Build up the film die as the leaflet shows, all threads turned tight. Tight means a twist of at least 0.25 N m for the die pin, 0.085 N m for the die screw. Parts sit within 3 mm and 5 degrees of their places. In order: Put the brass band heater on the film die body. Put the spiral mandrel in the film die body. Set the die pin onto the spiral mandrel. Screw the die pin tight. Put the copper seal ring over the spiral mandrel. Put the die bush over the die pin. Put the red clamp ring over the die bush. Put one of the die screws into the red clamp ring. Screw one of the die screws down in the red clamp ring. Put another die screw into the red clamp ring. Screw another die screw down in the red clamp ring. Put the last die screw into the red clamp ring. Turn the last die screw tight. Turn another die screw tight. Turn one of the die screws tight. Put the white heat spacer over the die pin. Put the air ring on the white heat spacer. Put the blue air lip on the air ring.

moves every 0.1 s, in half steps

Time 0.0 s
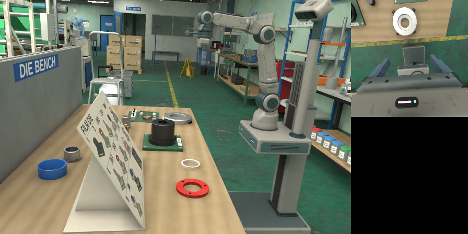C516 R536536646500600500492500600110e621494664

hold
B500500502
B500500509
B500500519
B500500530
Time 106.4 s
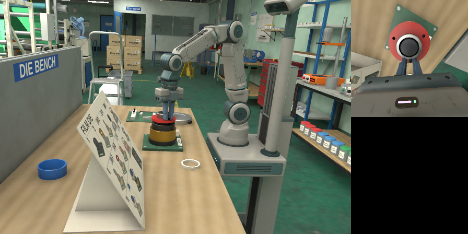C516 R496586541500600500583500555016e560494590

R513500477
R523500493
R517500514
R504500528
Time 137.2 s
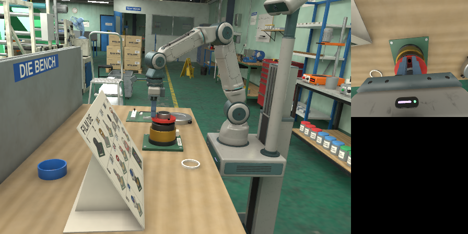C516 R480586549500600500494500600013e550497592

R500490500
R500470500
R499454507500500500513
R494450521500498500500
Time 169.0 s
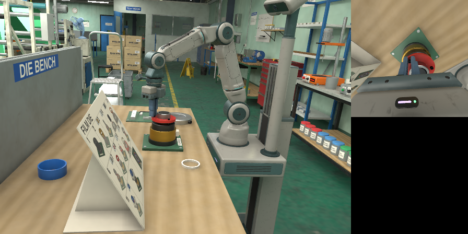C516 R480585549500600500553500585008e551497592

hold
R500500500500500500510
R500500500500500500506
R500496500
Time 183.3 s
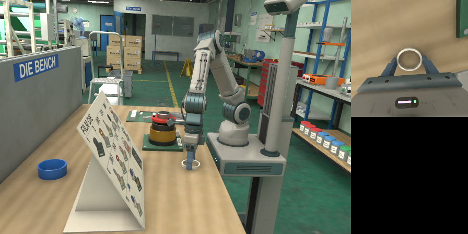C516 R520616498500600501519499598068e538507568

R499482502
R498460503e510488520
R493432515500498500500
R485416526500494500500
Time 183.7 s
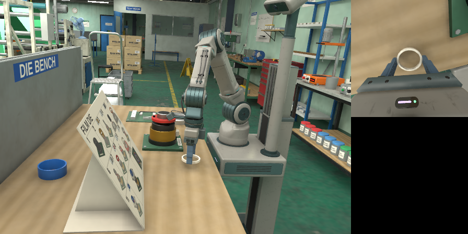C516 R519609500500600501519499598068e540505572

R477408543500492500500
R469414557500490500500
R463420567500488500500
R461428573501488498500
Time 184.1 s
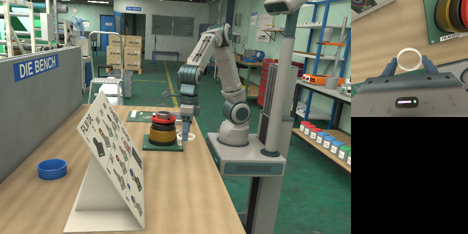C516 R513591510500600500512500599068e550498583

R457434578501488498500
R455440581500488500500
R454448586500486500500
R451454589502486501500
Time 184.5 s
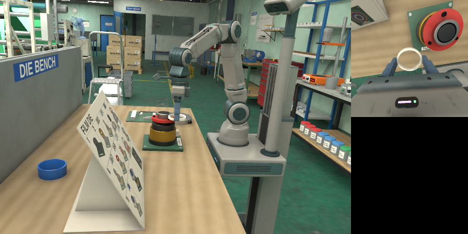C516 R504578527500600500503500600068e560494590

R447464591502488501500
R450476590501490498500
R457496578501494498500
R467516558502496501500
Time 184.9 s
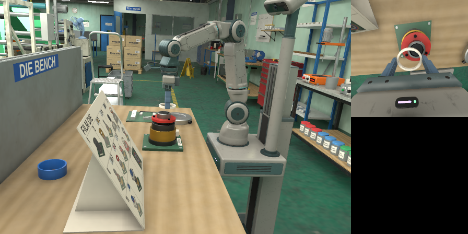C516 R494573545501600500495500600068e564493593

R481530531502496501500
R493534512
R498524503
hold
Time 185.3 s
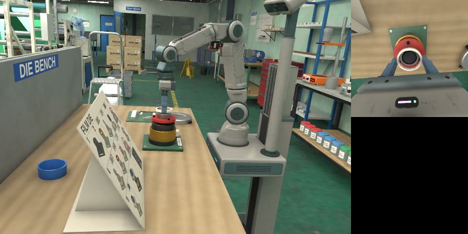C516 R491579549500600501494499600068e562494594

hold
hold
R500502500
R500504500
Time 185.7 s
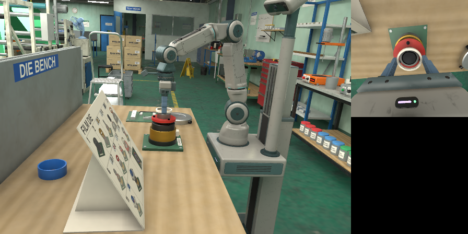C516 R491579549500600501494499600068e562494594

R500510500498500499500
R500514500
R500522500
R500526500
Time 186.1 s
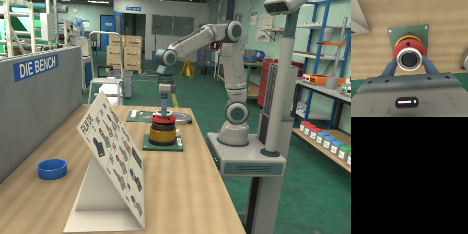C516 R491583549501600500494500600068e561494594

R500524500
R500516500
R500508500
hold
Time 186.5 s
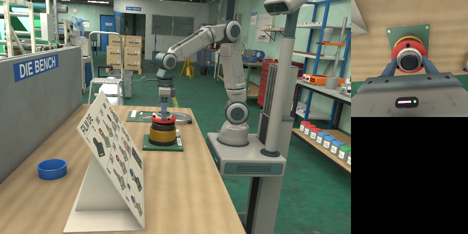C516 R491586549501600500494500600068e559494594

hold
R500502500500500500517
hold
hold
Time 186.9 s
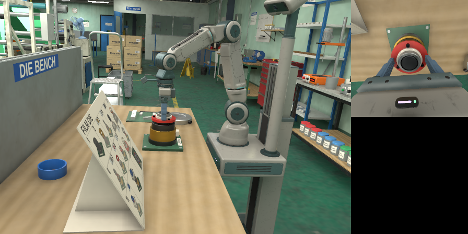C516 R491586549501600500494500600085e559494594

hold
R500496500
R500478500
R502460501500500500473
R505450514
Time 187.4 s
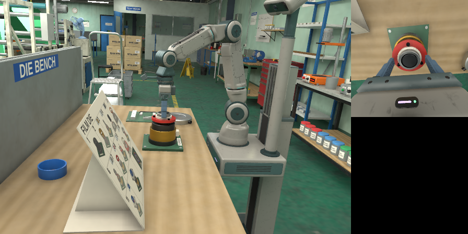C516 R491582549501600500494500600081e561494594

R508454532
R516468561
R524484587500498500500
R527500602
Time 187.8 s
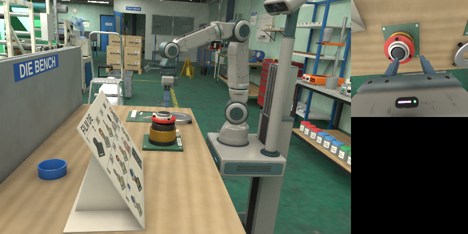C516 R494575561500600500493500600058e572492594

R527510605
R527518605
R527522605502498501500
R529526603
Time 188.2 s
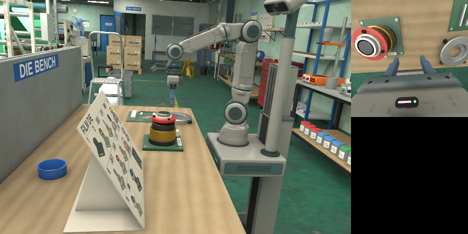C516 R500578582500600500492500600058e583492593

R527530602e521502489
R525536601501498498500
R525540601
R525544598500498500500
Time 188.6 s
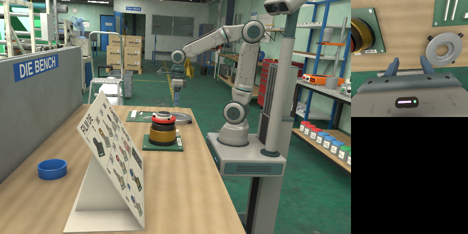C516 R506585603500600500491500600058e585492592

R526548594502498501500
R523558584
R519562570
R510558546
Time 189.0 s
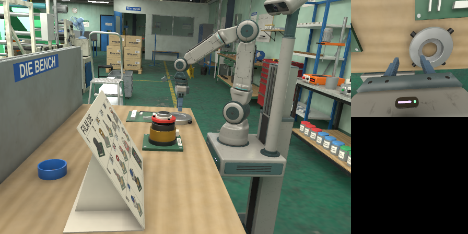C516 R510597621500600500490500599058e581492596

R505544519
R502524504
hold
hold
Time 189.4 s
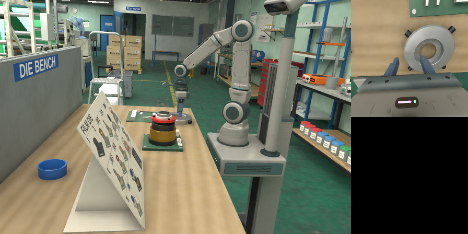C516 R511603624500600500490500599058e577492598

R500500500
R500502500
R497518500
R496534499500502500500
R497544500
